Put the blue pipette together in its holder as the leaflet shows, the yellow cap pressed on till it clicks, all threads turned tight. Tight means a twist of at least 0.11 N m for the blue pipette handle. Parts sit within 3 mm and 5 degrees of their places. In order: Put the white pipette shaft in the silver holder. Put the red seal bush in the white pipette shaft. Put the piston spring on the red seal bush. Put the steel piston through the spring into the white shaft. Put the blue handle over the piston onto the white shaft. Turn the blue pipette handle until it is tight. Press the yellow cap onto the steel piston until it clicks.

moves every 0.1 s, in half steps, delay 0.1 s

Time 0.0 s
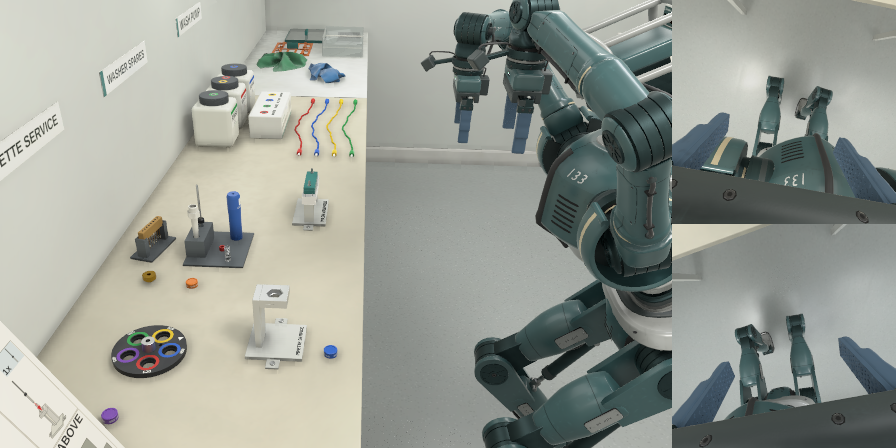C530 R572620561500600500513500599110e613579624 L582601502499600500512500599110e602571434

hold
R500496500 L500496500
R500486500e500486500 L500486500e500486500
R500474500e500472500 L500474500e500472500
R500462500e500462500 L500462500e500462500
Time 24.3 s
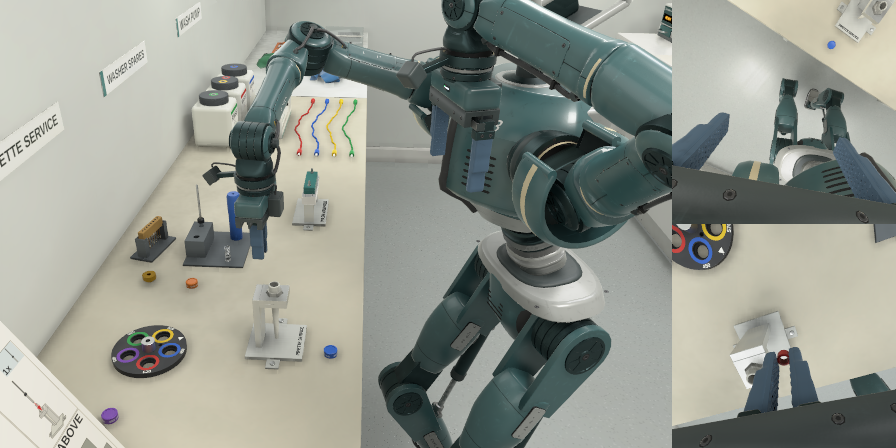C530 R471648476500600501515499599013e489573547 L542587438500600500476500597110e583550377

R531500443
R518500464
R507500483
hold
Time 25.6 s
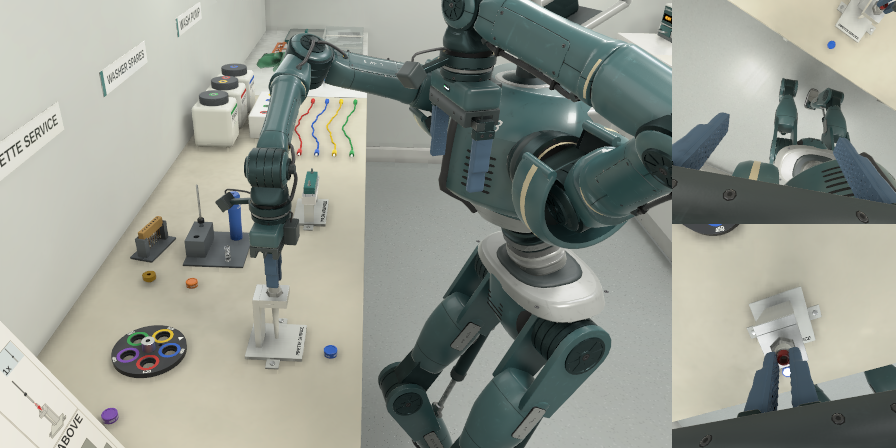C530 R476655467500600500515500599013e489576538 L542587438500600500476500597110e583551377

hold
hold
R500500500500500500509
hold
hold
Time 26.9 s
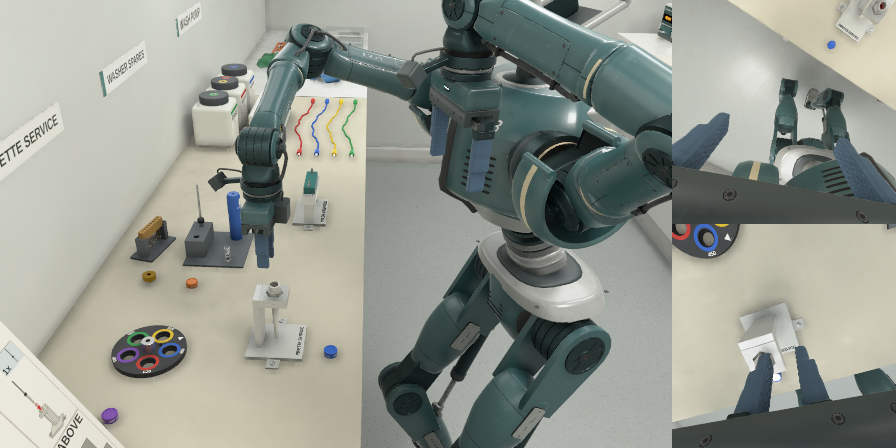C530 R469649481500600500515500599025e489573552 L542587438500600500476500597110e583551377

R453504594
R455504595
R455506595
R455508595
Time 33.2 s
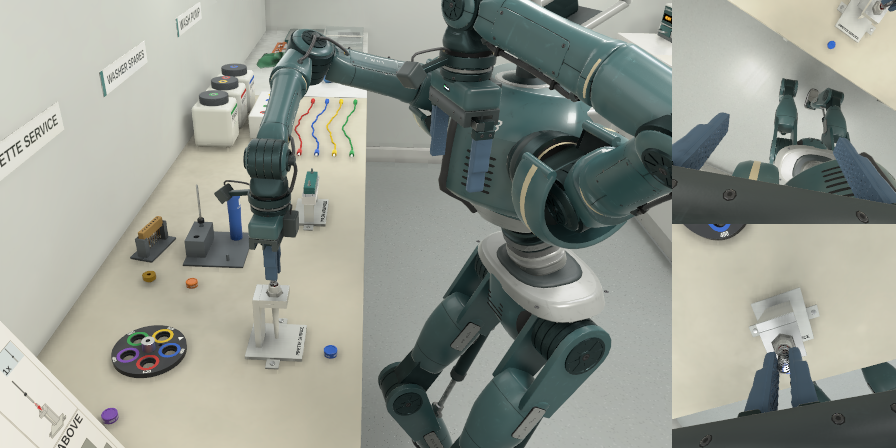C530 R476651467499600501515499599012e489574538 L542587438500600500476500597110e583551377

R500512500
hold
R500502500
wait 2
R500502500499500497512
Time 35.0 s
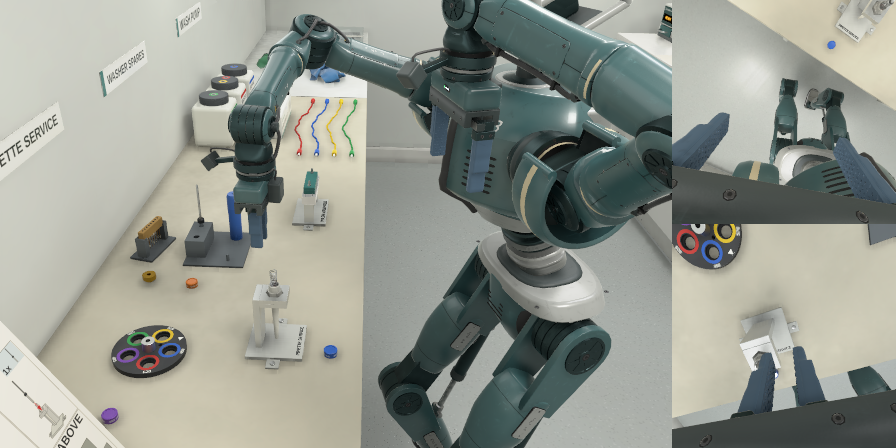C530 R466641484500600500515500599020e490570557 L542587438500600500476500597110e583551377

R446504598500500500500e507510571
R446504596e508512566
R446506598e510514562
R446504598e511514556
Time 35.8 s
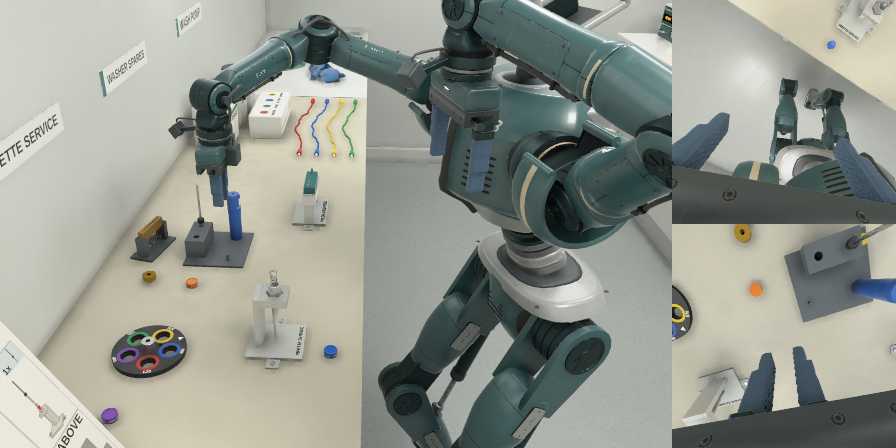C530 R442643526500600500515500599020e494576581 L542587438500600500476500597110e583551377

R446504598
R447504592
R451504587
R460502571
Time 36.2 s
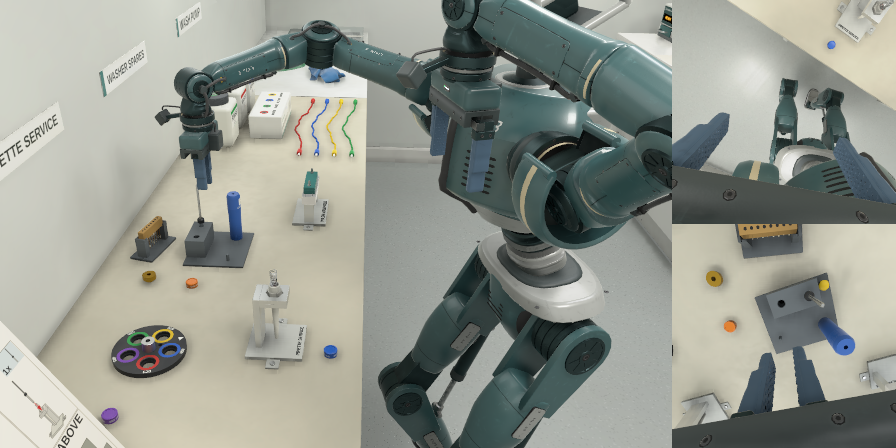C530 R430643546500600500515500599020e495580585 L542587438500600500476500597110e583551377

R474502548
R485500527
R493500510
hold
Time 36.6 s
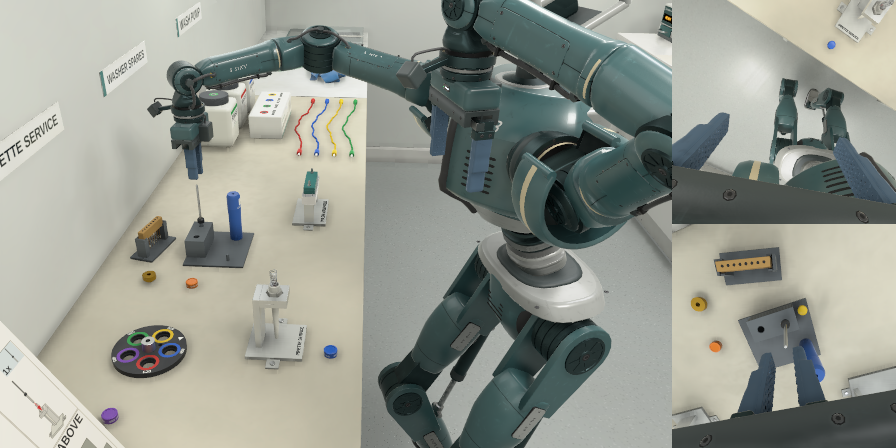C530 R425644556500600500515500599020e495581585 L542587438500600500476500597110e583551377

hold
hold
R500514500
R502528501
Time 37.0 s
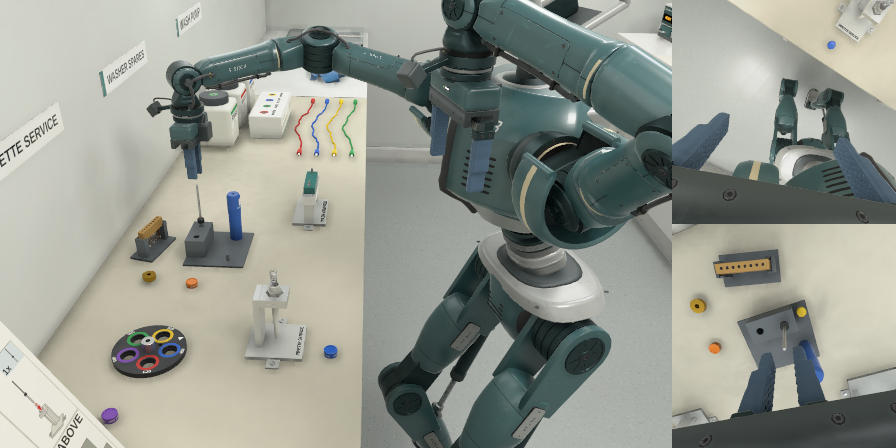C530 R425644556500600500515500599020e494582585 L542587438500600500476500597110e583551377

R502548501e496512499
R500562500
R500572500
R500572500
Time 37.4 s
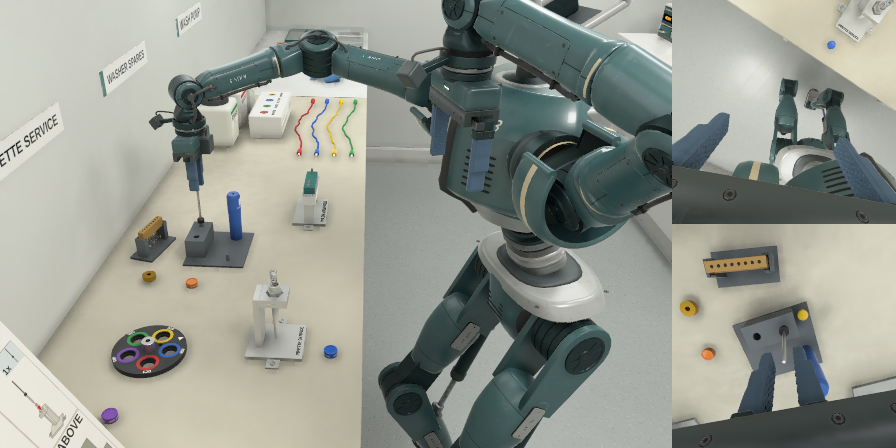C530 R425655556500600500515500599020e493586585 L542587438500600500476500597110e583551377

R500564500
R500552500
R500538500
R500526500
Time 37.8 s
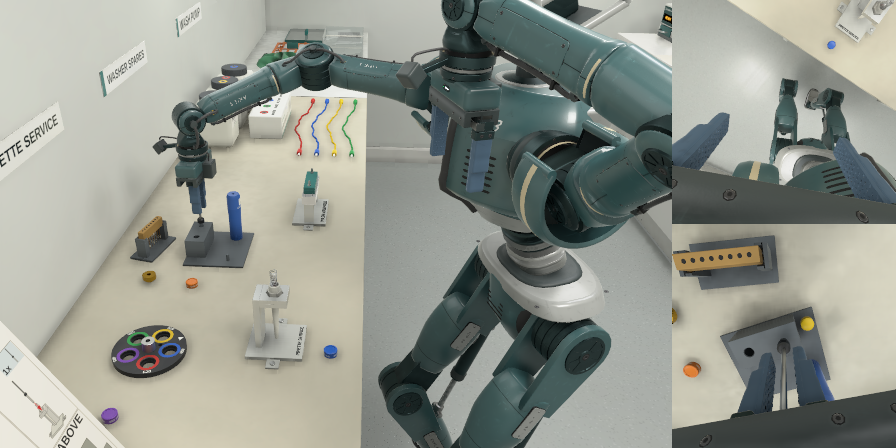C530 R425668556500600500515500599020e492592583 L542587438500600500476500597110e583551377

R500512500
R500504500
hold
R500500500500500500480
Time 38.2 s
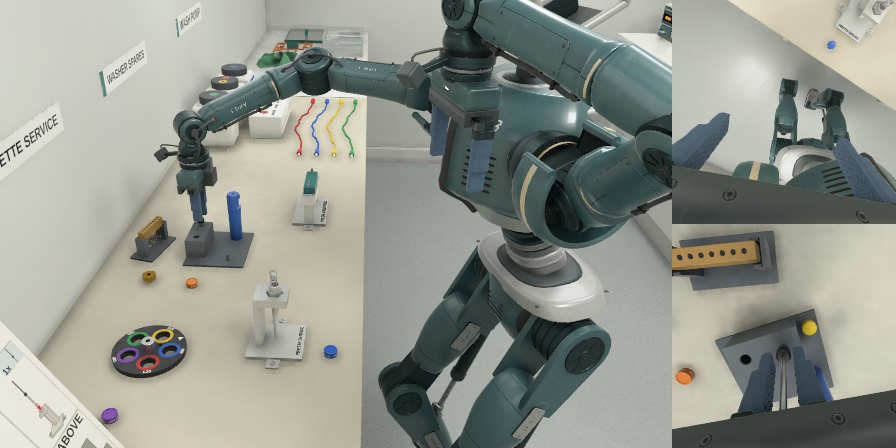C530 R425670556500600500515500599020e492593583 L542587438500600500476500597110e583551377

hold
hold
hold
hold
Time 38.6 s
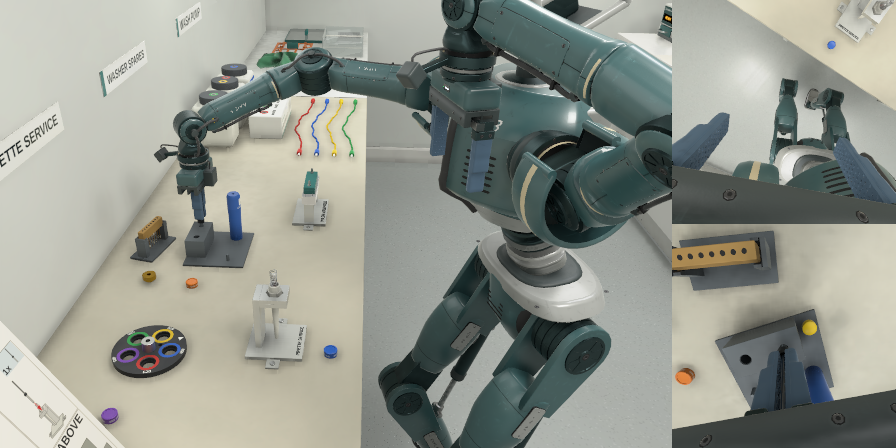C530 R425670556500600500515500599005e492593583 L542587438500600500476500597110e583551377

hold
hold
hold
R500486500
R501468498
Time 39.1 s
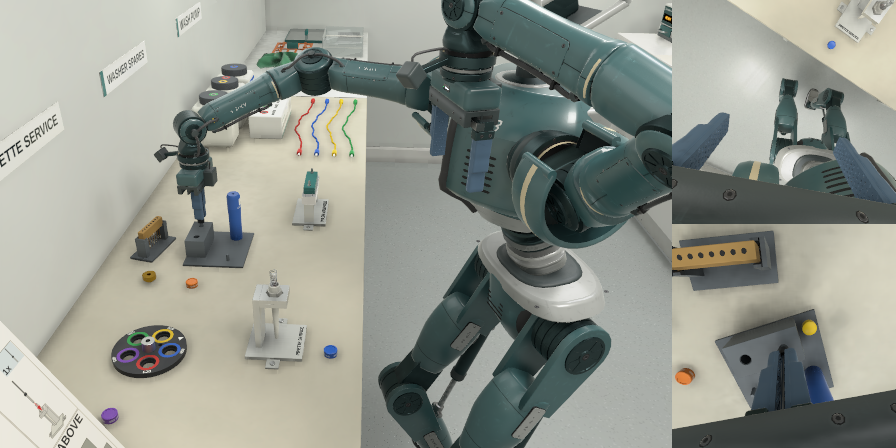C530 R425670556500600500515500599004e492592583 L542587438500600500476500597110e583551377

R504440493
R509420486
R517408468e509452505
R526410452e507448498
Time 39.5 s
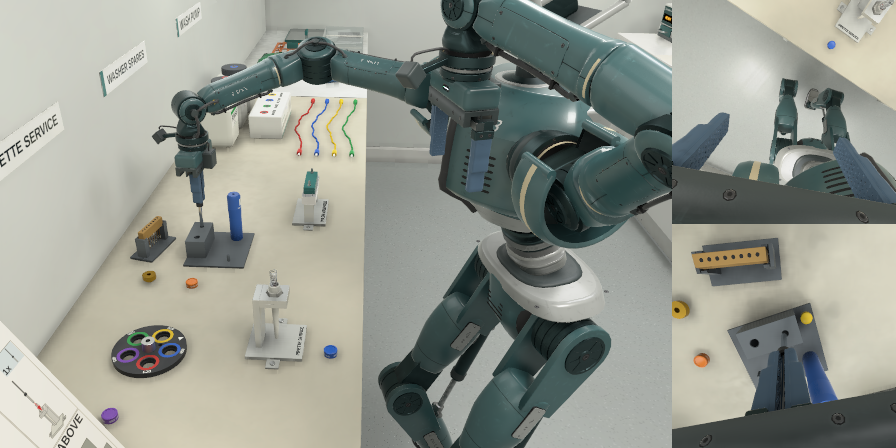C530 R427654553500600500515500599004e494585585 L542587438500600500476500597110e583551377

R536422434
R543438424
R549454413
R552466410
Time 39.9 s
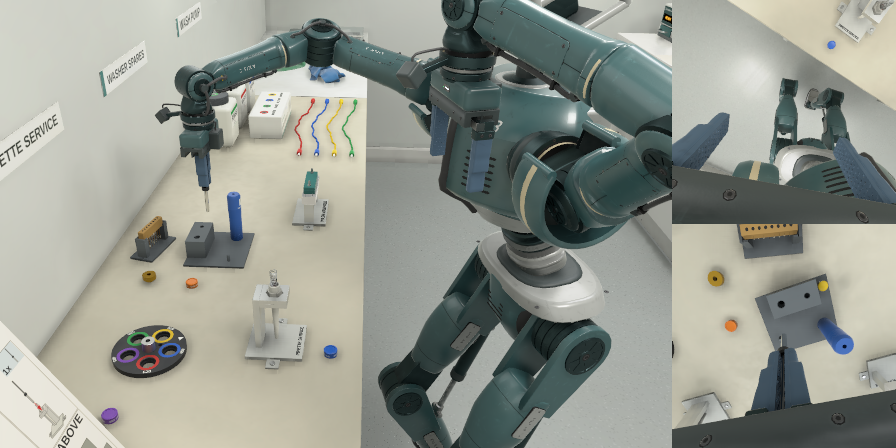C530 R436640537500600500515500599004e495576584 L542587438500600500476500597110e583551377

R553474406
R552480403e491474462
R553482401e492472453
R554482404
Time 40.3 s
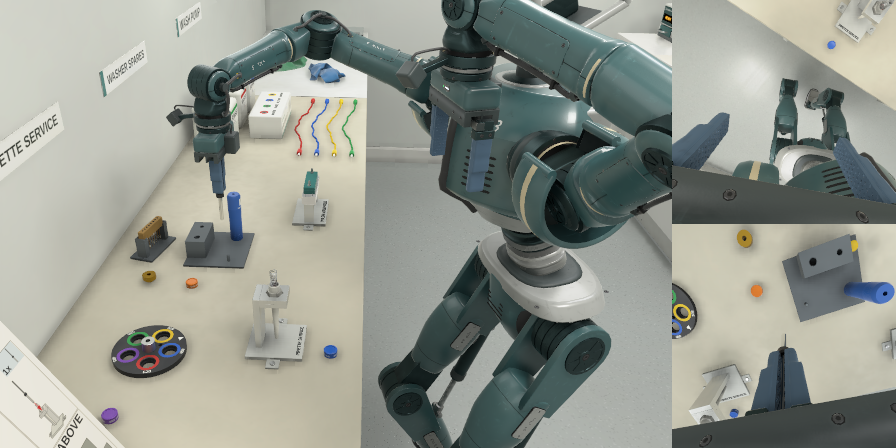C530 R448635516500600500515500599004e494570576 L542587438500600500476500597110e583551377

R555482406
R553480406
R554480404
R554482402e497478430
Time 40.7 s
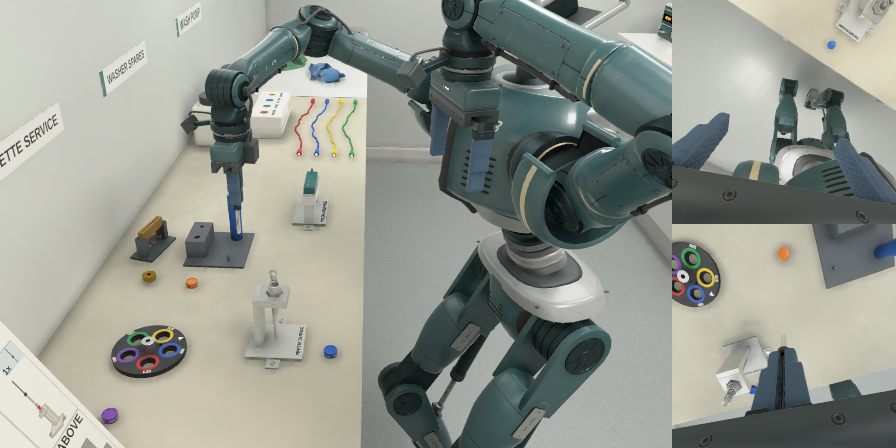C530 R460631496500600500515500599004e492567564 L542587438500600500476500597110e583551377

R552482403
R551480405
R549482413
R544484422
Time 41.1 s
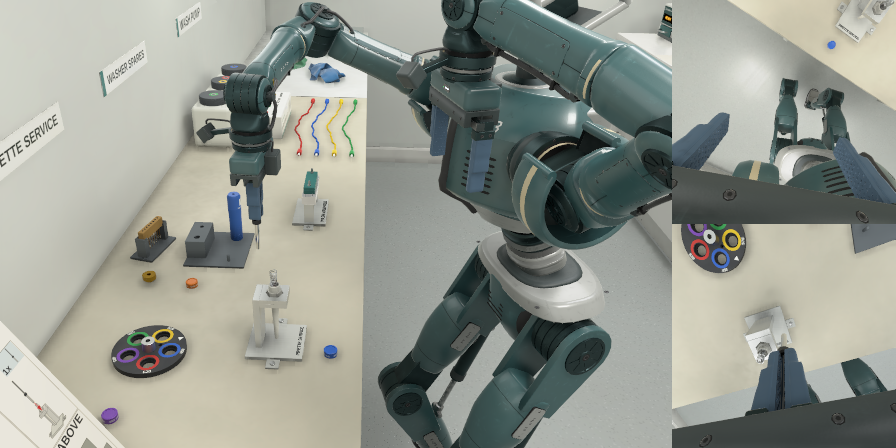C530 R471628476500600501515499599004e492563548 L542587438500600500476500597110e583551377

R533488441
R520494462
R509498484
hold
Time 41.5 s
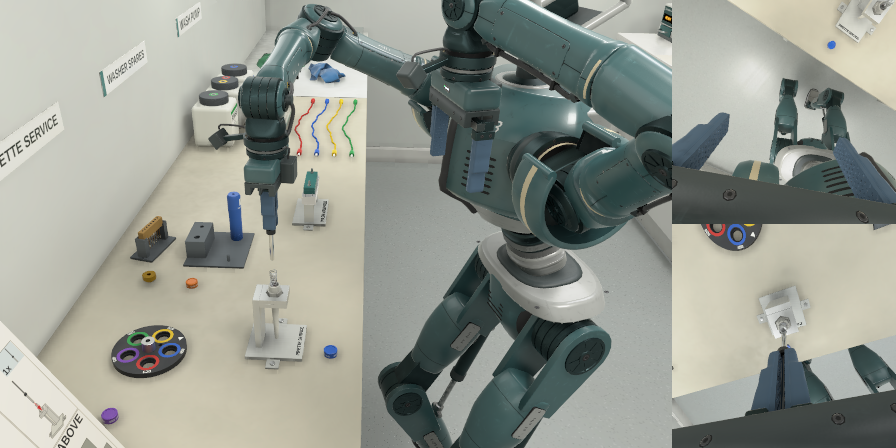C530 R476626467500600500515500599004e493563540 L542587438500600500476500597110e583551377

R500498500
hold
hold
hold
R497512501
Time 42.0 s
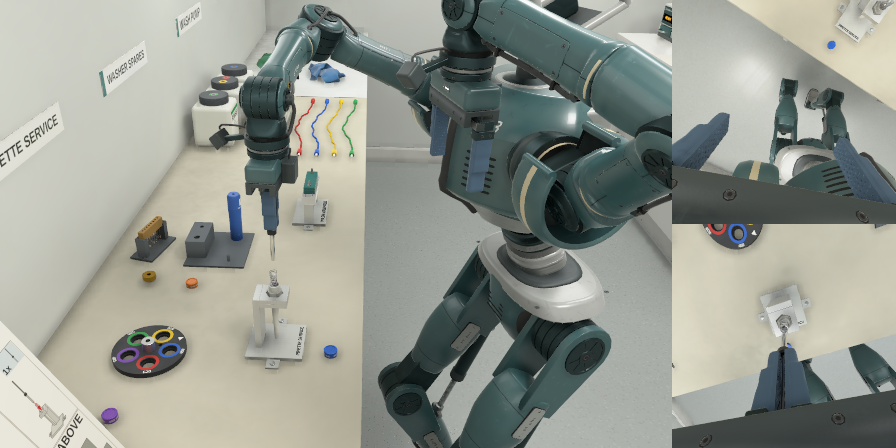C530 R476626467500600500515500599004e493563541 L542587438500600500476500597110e583551377

R497524501501500498500e497506497
R497530501
R500528500
R502532501
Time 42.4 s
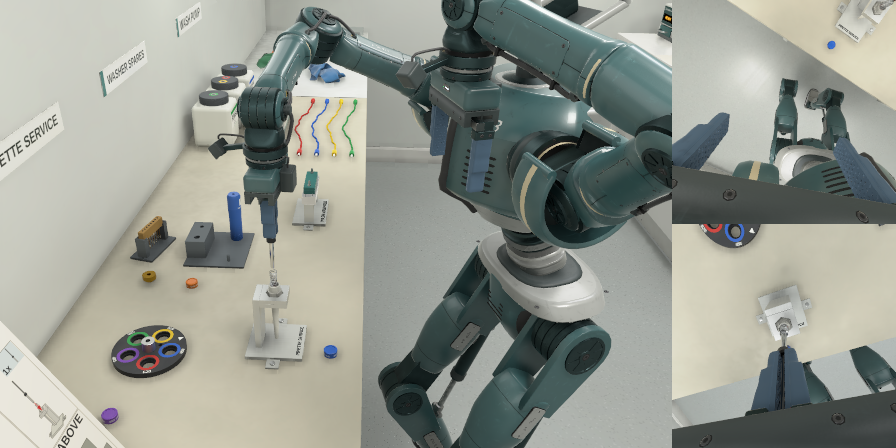C530 R476631467501600500515499599004e493565540 L542587438500600500476500597110e583551377

R500532500
R500534500
R502534501
R502528501
